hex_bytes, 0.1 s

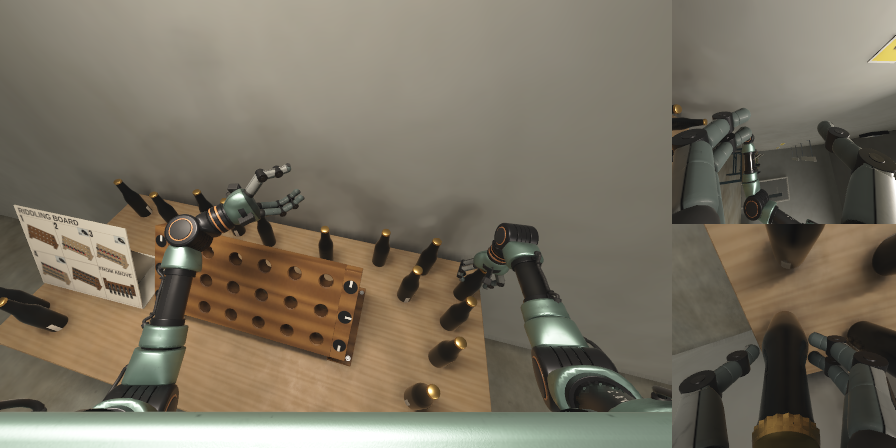R 446 748 360, 0 100 -1, -87 0 50, 54, tips 0 -36 145, 12 35 146, -12 35 146. L -102 388 420, 87 -17 47, -13 -98 -12, 74, tips 0 47 146, 12 -44 146, -12 -44 146. Base. Head 0 52. Camera 862, 0 78 62, 100 0 0

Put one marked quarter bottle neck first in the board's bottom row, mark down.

7FF804812800800800BF98008348018007D68008007D5800800800800800800800695800800800800800800800800800800800800800800
